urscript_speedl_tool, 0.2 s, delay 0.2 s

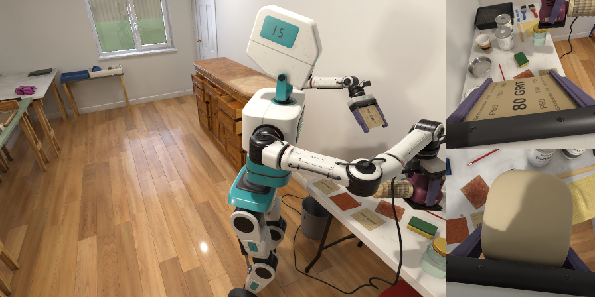R 685 641 711, 23 97 -1, 4 -2 -100, 98. L 700 568 1087, 30 64 -70, -92 0 -40, 111. Base. Camera 1669, -2 52 86, 100 4 0

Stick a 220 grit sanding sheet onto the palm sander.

speedl(in_tool([0.005, 0.006, -0.066, 0.16, -0.07, -0.66]), a=5) # right
rq_move(80) # right
speedl(in_tool([0.000, 0.000, 0.000, 0.00, 0.00, 0.00]), a=5) # left
rq_move(56) # left
set_base([0.000, 0.000, 0.00])
